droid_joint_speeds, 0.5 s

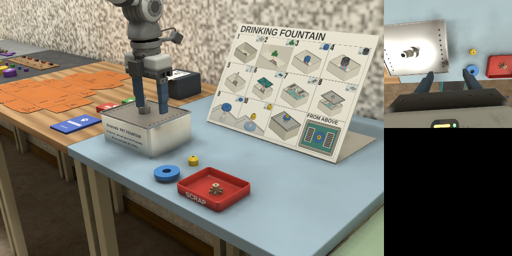R joints -15 30 95 1 55 3, 599 147 135, 0 1 -100, 20 -98 -1, 72. Torso joints 497. Camera 150 -690 444, 52 77 -37, 82 -57 -6

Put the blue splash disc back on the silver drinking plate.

[0.30, -0.02, 0.40, 0.00, -0.38, -0.31, 0.34, 0.000]
